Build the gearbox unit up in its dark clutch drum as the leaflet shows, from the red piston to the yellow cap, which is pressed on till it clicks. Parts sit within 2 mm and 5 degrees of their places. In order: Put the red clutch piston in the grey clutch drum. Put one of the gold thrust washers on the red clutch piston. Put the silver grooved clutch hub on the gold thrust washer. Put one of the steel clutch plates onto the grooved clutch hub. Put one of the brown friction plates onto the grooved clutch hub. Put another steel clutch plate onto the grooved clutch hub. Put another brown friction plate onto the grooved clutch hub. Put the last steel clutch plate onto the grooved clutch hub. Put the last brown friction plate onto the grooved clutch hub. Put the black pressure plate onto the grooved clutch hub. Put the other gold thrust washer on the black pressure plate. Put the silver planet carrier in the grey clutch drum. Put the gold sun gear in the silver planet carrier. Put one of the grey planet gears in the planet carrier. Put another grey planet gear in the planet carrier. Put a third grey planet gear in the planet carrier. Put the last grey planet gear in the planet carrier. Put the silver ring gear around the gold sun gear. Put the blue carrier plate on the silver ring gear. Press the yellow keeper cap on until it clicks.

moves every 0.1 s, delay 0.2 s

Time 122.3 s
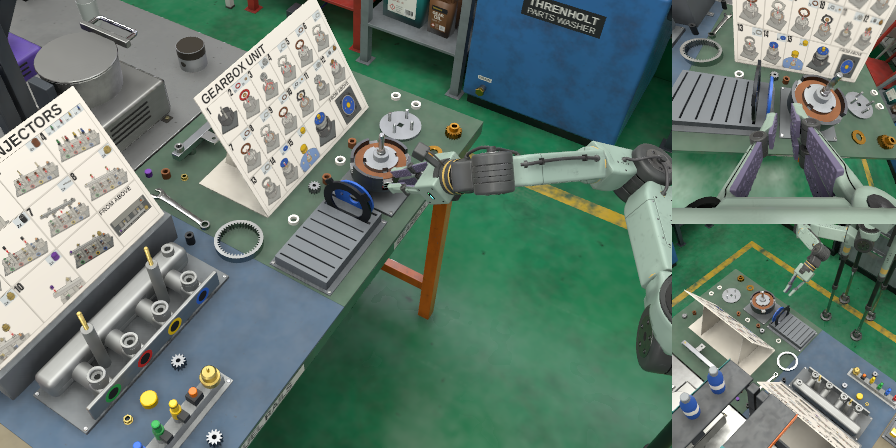C551 R526754486441564550552483584017e642748482

R500498500497501503500
R500500500
R499501500500500500500
hold
R500500500
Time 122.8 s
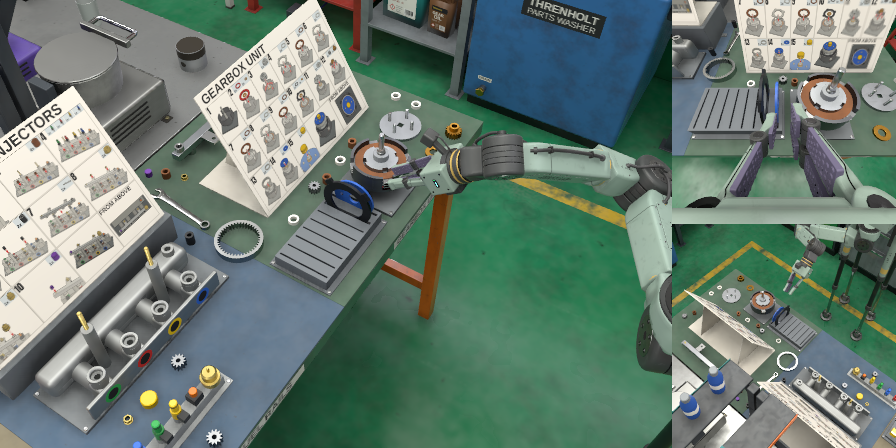C551 R526752486435564541554500584017e643754482

hold
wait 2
R496502498
R492504495
R484508492
R478511490
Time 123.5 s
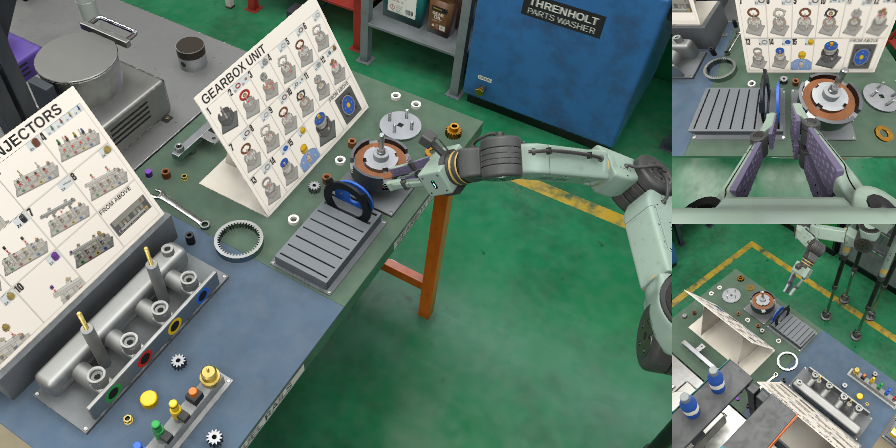C551 R524753485435564541554500584017e642754482

R477513491
R479514495
R484513501500499500500
R488512504
R491509506500500500500
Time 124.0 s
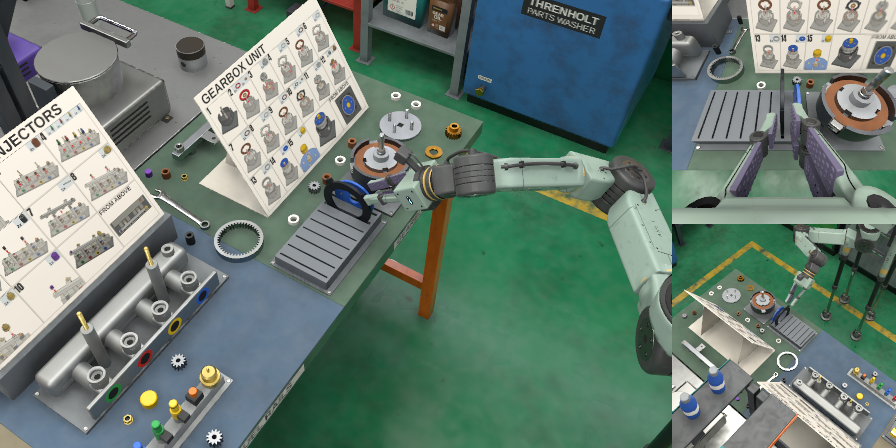C551 R513760482435564541553500585017e632756483

R493507504
hold
hold
hold
R500500500500500500483
